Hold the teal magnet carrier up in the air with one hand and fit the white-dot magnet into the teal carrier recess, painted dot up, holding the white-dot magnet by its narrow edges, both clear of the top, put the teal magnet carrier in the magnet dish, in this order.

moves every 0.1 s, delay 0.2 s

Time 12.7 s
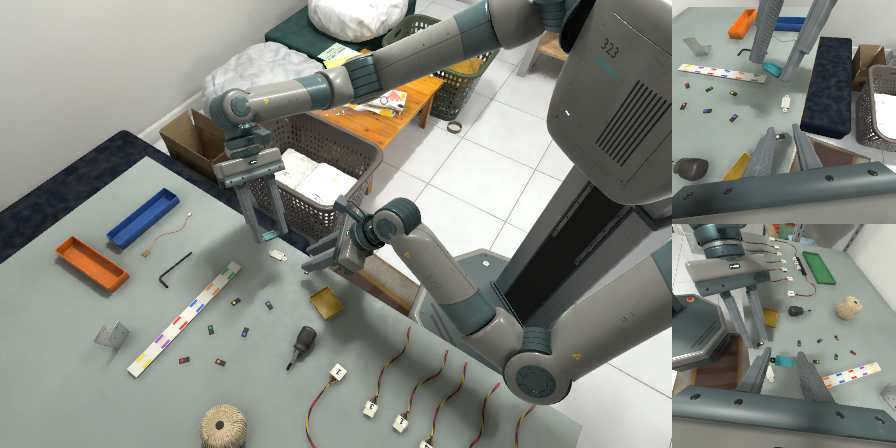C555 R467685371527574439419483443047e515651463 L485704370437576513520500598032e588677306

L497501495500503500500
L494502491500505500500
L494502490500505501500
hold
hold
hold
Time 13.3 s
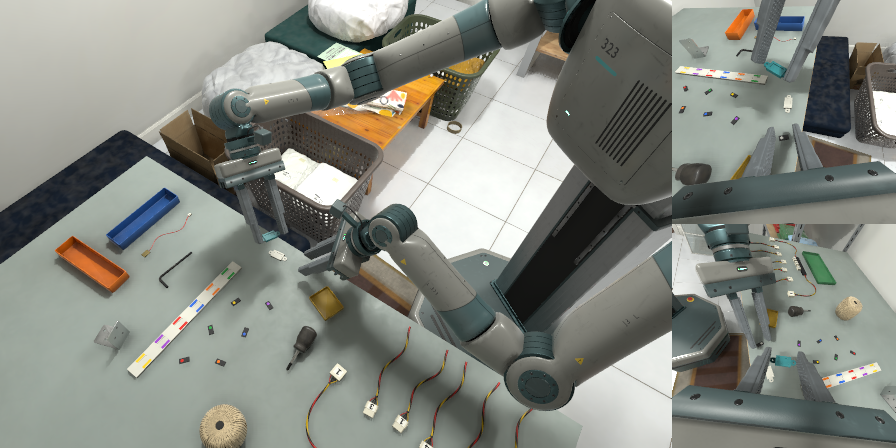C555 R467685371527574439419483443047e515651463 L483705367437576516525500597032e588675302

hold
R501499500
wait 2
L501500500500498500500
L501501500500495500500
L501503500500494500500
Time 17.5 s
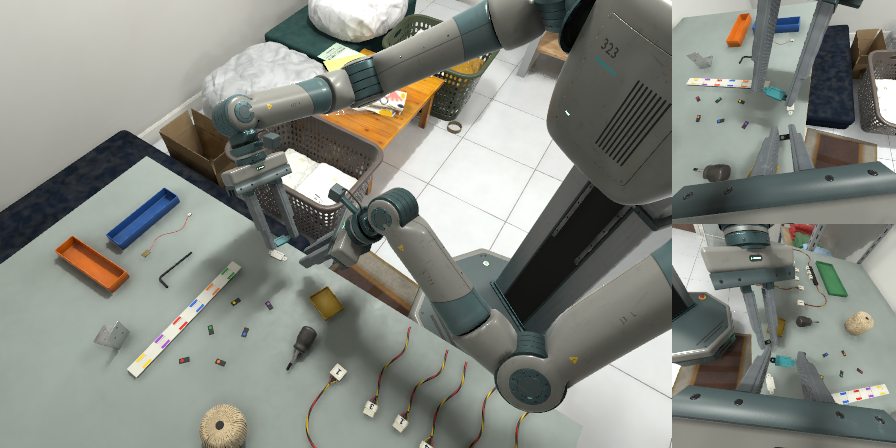C555 R476684367536574443430481431047e515652459 L486692365441580510532511594018e578665298

R529499487499485501500 L520464484488511497500e472440464
R523499489499488500500 L506483492490509497500
R516499493499492500500 L493499500494506498500
L487506506
L487507506499501500500
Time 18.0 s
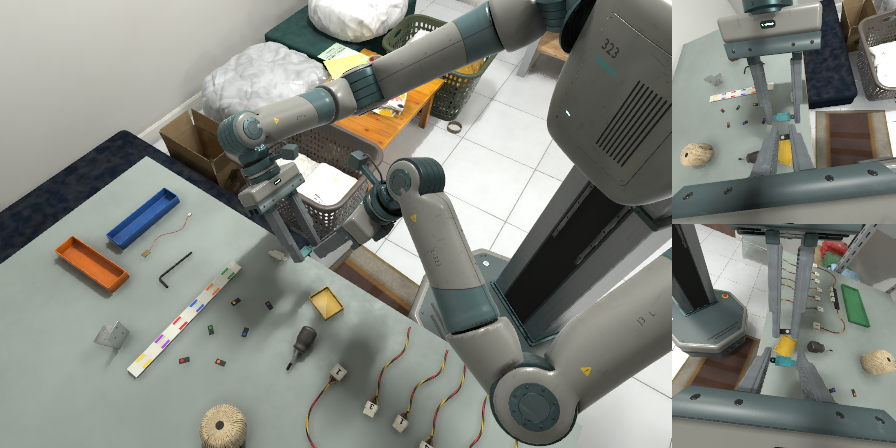C555 R489684361547574452448479417047e515652453 L493677360446584504548526584018e567645286

L490506505
L493504504
L495503503
L497502502
hold
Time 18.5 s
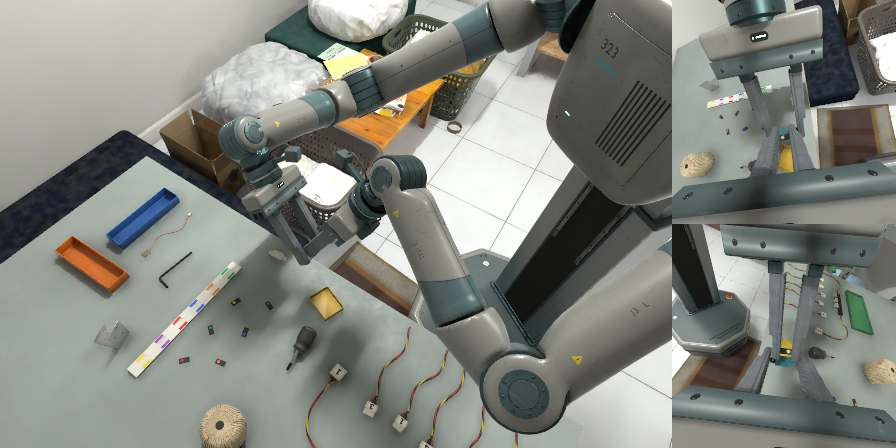C555 R490684361548573452450479416047e515652453 L488680362447584504549527583018e565644289

hold
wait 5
L500502500
L498504500
L498505501
L498504501
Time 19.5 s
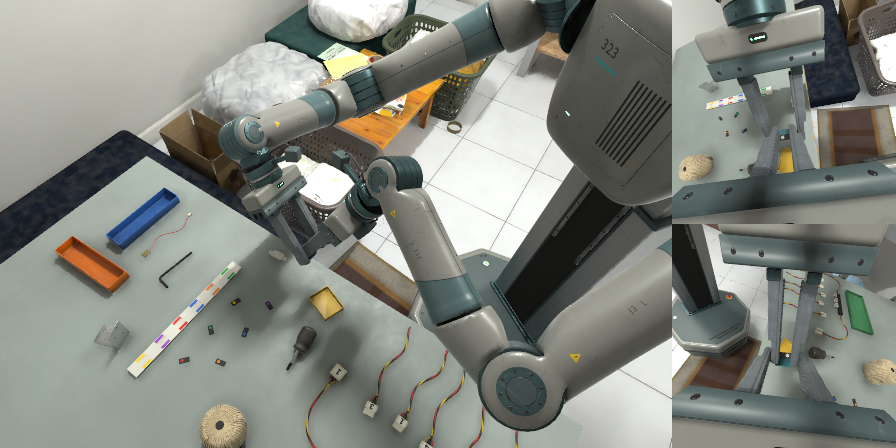C555 R490684361548573452449479416047e515652453 L487681363447584504549527583018e565645290

L499503501
L499501502
L500500502
L500500503
L500500502505502504500
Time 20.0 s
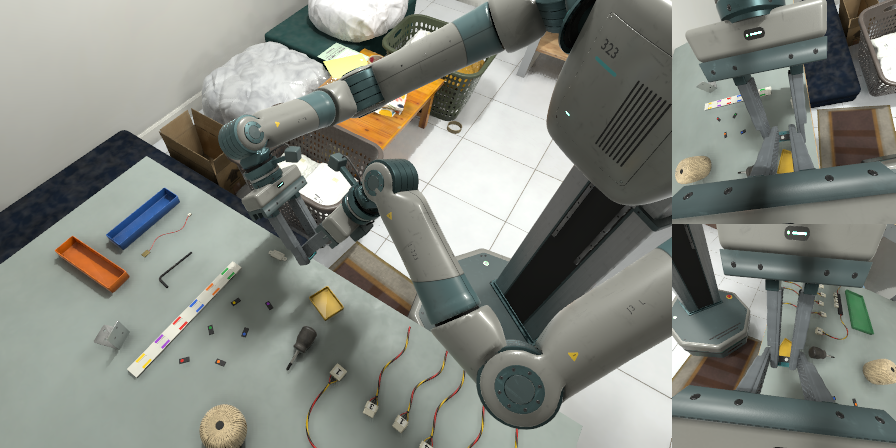C555 R490684361548574452449479416047e515652453 L486683363446584504549528583018e564645291

L501500501509503507500
L502499499513504510500
L502499498513504510500
R502498498 L502499498509503508500
hold
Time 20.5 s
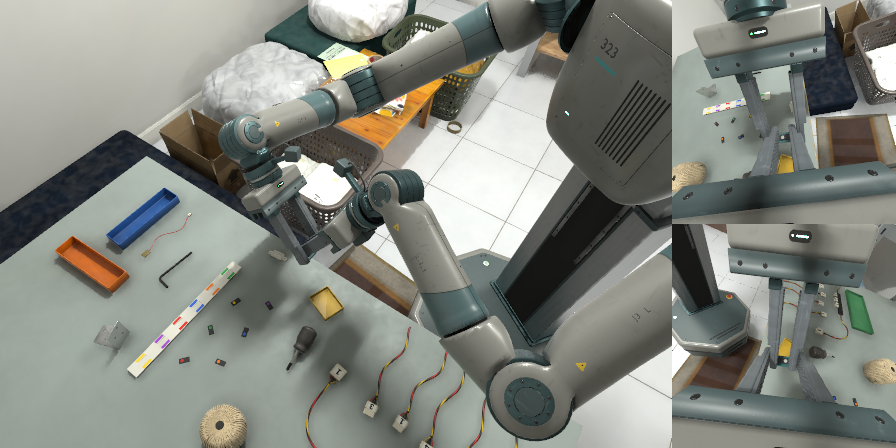C555 R490684361548574452449479416047e515652453 L486683364440579514550523584018e572650284

hold
L500499501
hold
hold
L501499500
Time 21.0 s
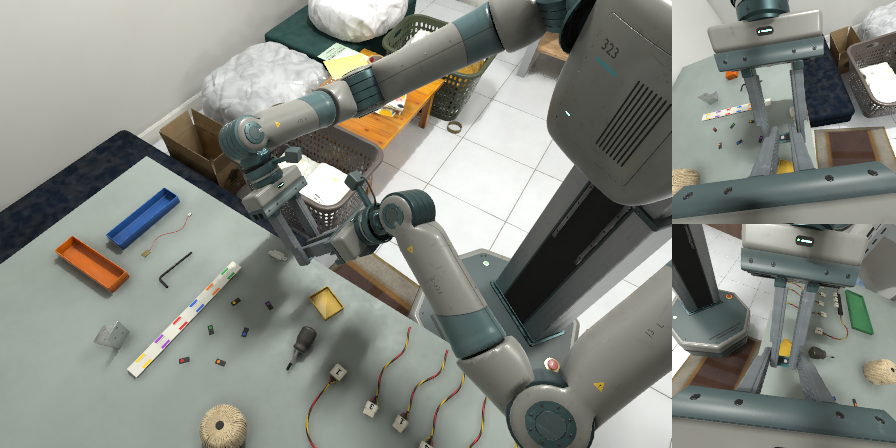C555 R490684361548574452449479416047e515652453 L486682363436574519550521584018e575652282

L501499500501500500510
L501499500501500500504
hold
L501496500
L502492499
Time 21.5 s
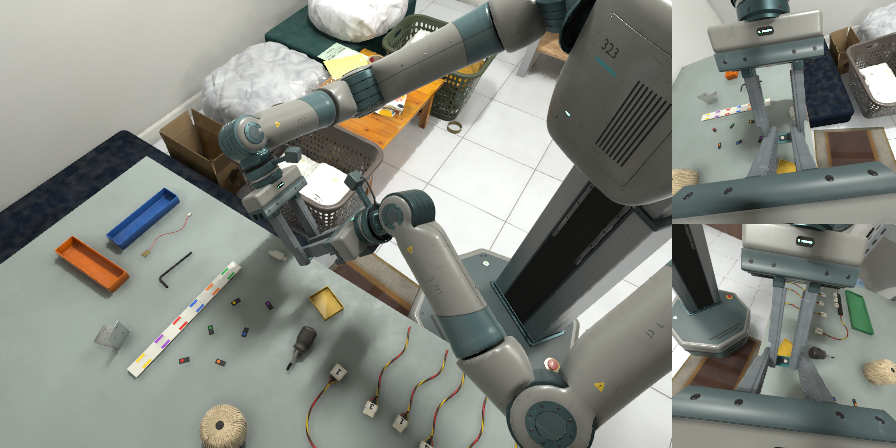C555 R490684361548574452450479416047e515652453 L486682363436574520550520584022e575652282

L509485494e501497495
L517479487e506495487
L529476478e513493476
R502500500501501500500 L537474469e520490467
R503499498501505500500 L543476464e527490462
